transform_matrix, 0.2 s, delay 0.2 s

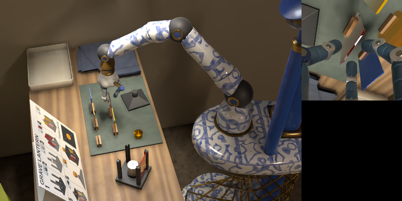R 582 -178 957, 3 -2 -100, 98 20 3, 34, tips 0 -25 146, 21 13 147, -22 12 147. Base. Camera 426 1212 2384, -1 -69 -73, -100 3 -1
matrix: -0.195 0.980 0.030 0.582 0.981 0.196 -0.015 -0.178 -0.021 0.027 -0.999 0.957; gripper: 0.034; thumb: 0.000 -0.025 0.146; index: 0.021 0.013 0.147; middle: -0.022 0.012 0.147
base: 0.000 0.000 0.000

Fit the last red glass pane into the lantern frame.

matrix: -0.200 0.980 0.011 0.583 0.980 0.200 -0.009 -0.178 -0.011 0.009 -1.000 0.940; thumb: 0.000 -0.024 0.146; index: 0.021 0.012 0.147; middle: -0.021 0.012 0.147
